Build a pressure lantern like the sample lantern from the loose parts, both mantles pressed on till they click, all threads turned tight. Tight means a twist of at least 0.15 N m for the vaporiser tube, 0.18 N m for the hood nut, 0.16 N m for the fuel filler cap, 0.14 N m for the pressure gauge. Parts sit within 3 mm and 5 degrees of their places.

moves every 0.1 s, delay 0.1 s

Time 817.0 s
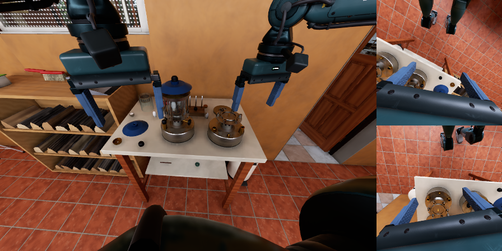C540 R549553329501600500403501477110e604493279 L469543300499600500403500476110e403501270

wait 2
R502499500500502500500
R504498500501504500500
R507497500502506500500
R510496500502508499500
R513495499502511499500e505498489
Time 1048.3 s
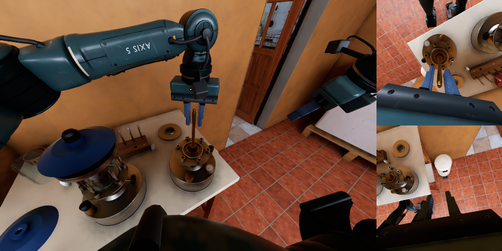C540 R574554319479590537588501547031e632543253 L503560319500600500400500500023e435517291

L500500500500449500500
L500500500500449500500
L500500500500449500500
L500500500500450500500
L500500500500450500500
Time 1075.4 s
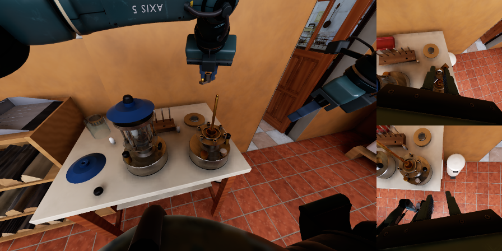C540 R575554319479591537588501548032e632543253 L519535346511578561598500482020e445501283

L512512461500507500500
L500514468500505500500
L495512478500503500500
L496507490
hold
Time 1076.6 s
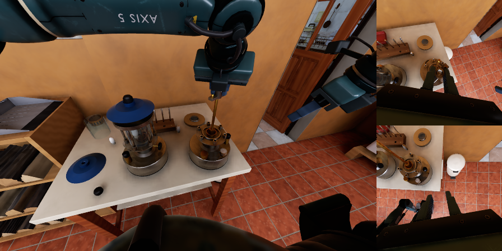C540 R575554319479591537588501548032e632543253 L522541334516578560596500473020e441500283

L505502524
L503504518501502500500
L502507509
L501508503
L500508501
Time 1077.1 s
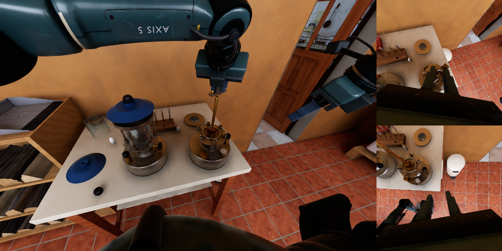C540 R575554319479591537588500548032e632543253 L523544343518578560595501470020e443504285

L500505500
hold
hold
L500509500
L500519500
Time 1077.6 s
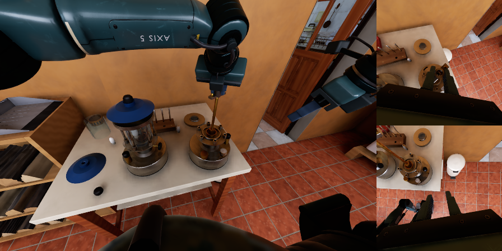C540 R575554319479591537588501548032e632543253 L524546343518578560595501470020e443505286

L500526500
L500529499
L500530499
L500531500
L500530500
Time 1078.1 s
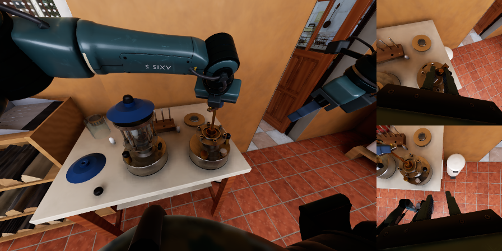C540 R575554319479591537588501548032e632543253 L524561343518578560595501470020e443511289

L500531499
L500531499e502510504
L500530499e503510504
L500526499e502509503
L500521499
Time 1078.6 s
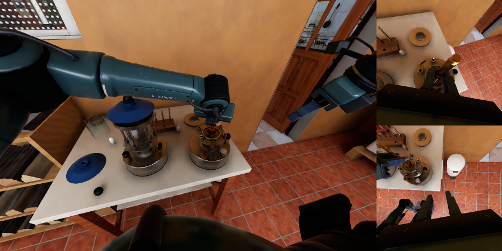C540 R575554319479591537588501548032e632543253 L523577343518578560595501470020e444517291

L500512499
hold
hold
L500500499500500500510
hold
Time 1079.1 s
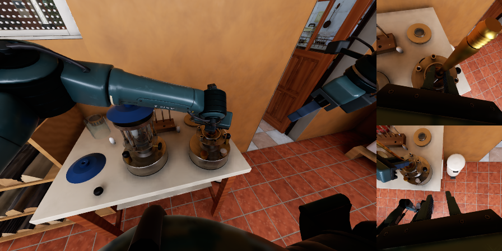C540 R575554319479591537588501548032e632543253 L524581343518578560595501470022e444518292

hold
hold
hold
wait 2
L497494493500500500512
L495488485
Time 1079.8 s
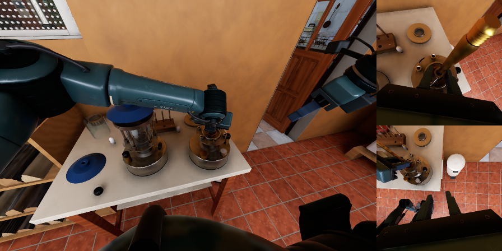C540 R575554319479591537588501548032e632543253 L523581342518578560595501470035e444518291

L492483478
L489483475499499500500
L478487471498496500500
L467493467498493500500
L460496465497492500500
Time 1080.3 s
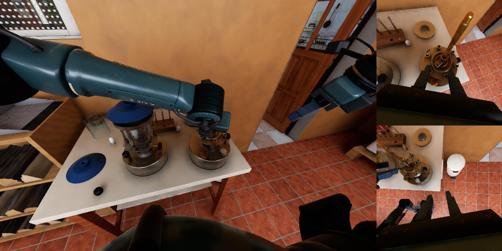C540 R575554319479591537588501548032e632543253 L513573327515579560597500475042e434510288

L459497465496491500500e471485487
L458498465496491501500
L457498466497490501500
L456499467497490501500
L455500469496490501500e468493481
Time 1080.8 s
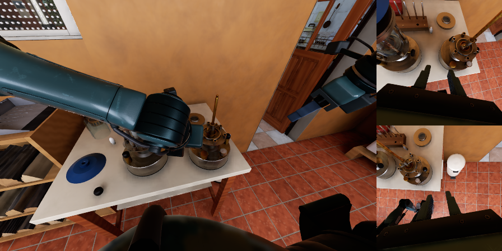C540 R575554319479591537588501548032e632543253 L491572309506582557600499491042e417504280

L453502474496490500500e464496478
L449504480496490500500e459501476
L447506487496490500500e456507474
L446509493497490500500e455512471
R500500500 L445511500497490500500e455517467
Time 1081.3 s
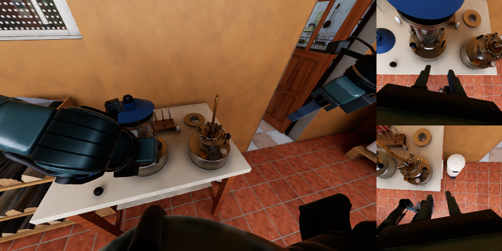C540 R575554319479591537588501548032e632543253 L464574299496585553600498509042e395506266

L446512505497491500500
L447512508497491500500
L447512509497491501500
L447512509497491501500e474521465
L447513510497491500500e478519465
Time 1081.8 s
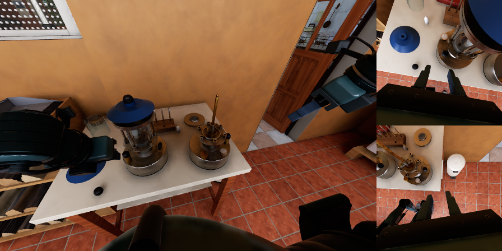C540 R575554319479591537588501548032e632543253 L436581303489588546597499526042e375518247

L448513510498491500500e483519468
L449514511498491500500e487518473
L452515517497490500500
L456516524497489499500
L465518532497489499500
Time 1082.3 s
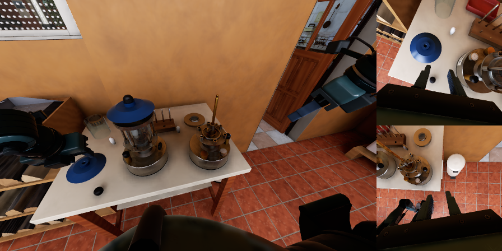C540 R575554319479591537588501548032e632543253 L410589311483590539590499543042e369526236

L475520539497490499500
L487520545498490499500e515498541
L495519548499490499500e520498546
L501518550499491499500
L504518550498492498500
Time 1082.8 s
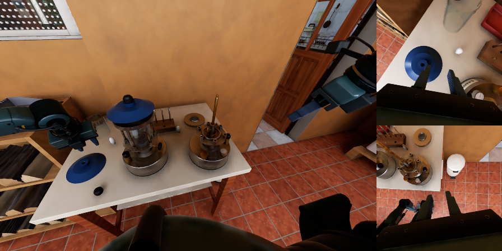C540 R575554319480591537588500548032e632543253 L402599335478593531581499559042e377527256

L505517548498492498500
L506516545499492499500
L506513535500494499500
L505509525500496499500
L503504513
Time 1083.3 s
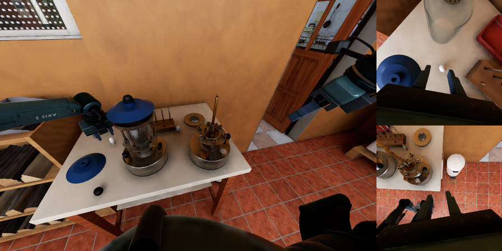C540 R575554319480591537588500548032e632543253 L403607355477594525573500568042e391534274

hold
L501499501
hold
hold
L502506501
L502513502
